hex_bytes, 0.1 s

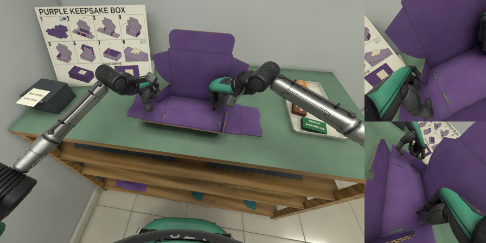R 122 428 413, 2 99 12, -69 -7 72, 0, tips 13 42 124, 16 53 126, 6 45 62, -10 43 56, -22 42 50. L -104 440 432, 25 97 -5, -19 0 -98, 33, tips 16 -14 108, 15 -80 109, 6 -44 74, -10 -40 66, -21 -39 59. Base. Head 3 47. Camera 470, 0 79 61, 100 0 0

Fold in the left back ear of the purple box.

800800800800800800FFF8008008008008008008008008008008008008008008008BD8138237F876D803AAA800800800800800800800800800800800800800800800801801804800800
